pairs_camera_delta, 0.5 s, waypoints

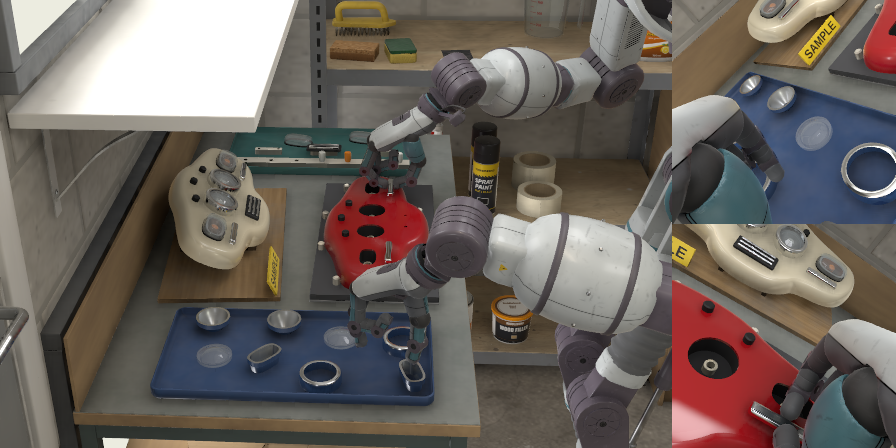R 107 -72 1962, -4 89 46, -100 -7 5, 0, tips 25 43 133, 27 71 135, 9 56 78. L 74 177 1467, 1 88 48, 88 22 -43, 41, tips 22 -16 153, 21 -100 155, 8 -54 93. Base. Camera 925, -1 -88 -48

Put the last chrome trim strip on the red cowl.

R: position x=+0 y=-1 z=+0 grip=+5 thumb thumb_x=+0 thumb_y=-4 thumb_z=+0 index index_x=+0 index_y=+4 index_z=+0 middle middle_x=+0 middle_y=+0 middle_z=+0 | L: position x=+0 y=+0 z=+0 grip=+1 thumb thumb_x=+0 thumb_y=+0 thumb_z=+0 index index_x=+0 index_y=+0 index_z=+0 middle middle_x=+0 middle_y=+0 middle_z=+0 | base forward=+0 left=+0 turn_left=+0.0
